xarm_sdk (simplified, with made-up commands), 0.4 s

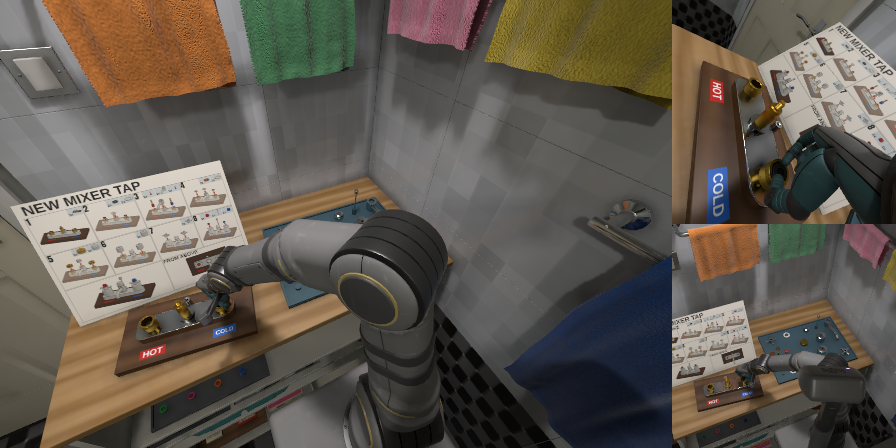R 426 222 61, 0 0 -100, 85 52 0, 8, tips 15 24 91, 15 52 91, 6 38 54. Base. Camera 13 122 624, 65 -32 -69, -45 -90 0
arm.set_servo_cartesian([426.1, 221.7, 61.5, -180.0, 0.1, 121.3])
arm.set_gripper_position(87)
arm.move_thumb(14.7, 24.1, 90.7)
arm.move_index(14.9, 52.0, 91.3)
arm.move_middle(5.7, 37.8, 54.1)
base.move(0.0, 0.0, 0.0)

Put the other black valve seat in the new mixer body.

arm.set_servo_cartesian([430.6, 216.0, 74.5, -180.3, -0.1, 117.8])
arm.set_gripper_position(131)
arm.move_thumb(14.7, 20.9, 90.8)
arm.move_index(14.9, 55.1, 91.4)
arm.move_middle(5.7, 37.4, 54.4)
base.move(0.1, -0.2, 0.0)
